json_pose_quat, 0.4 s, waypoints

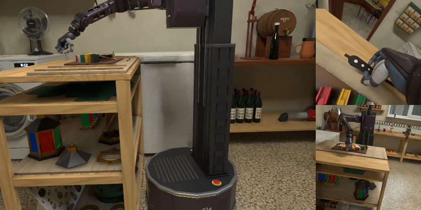R 646 -207 893, 2 17 -98, 99 -12 0, 12, tips 14 21 90, 14 56 92, 5 37 58, -8 34 51, -18 33 47. Base. Camera 395 1126 944, -18 -95 -27, -98 19 -2
{"arm": {"position": [0.646, -0.207, 0.893], "rotation": [0.057, -0.746, -0.660, -0.067], "gripper": 0.012, "thumb": [0.014, 0.021, 0.090], "index": [0.014, 0.056, 0.092], "middle": [0.005, 0.037, 0.058], "ring": [-0.008, 0.034, 0.051], "little": [-0.018, 0.033, 0.047]}, "base": [0.000, 0.000, 0.000]}

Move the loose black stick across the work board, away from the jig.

{"arm": {"position": [0.624, -0.195, 0.914], "rotation": [0.057, -0.759, -0.645, -0.067], "gripper": 0.009, "thumb": [0.014, 0.023, 0.089], "index": [0.014, 0.052, 0.090], "ring": [-0.008, 0.034, 0.052], "little": [-0.017, 0.033, 0.047]}}
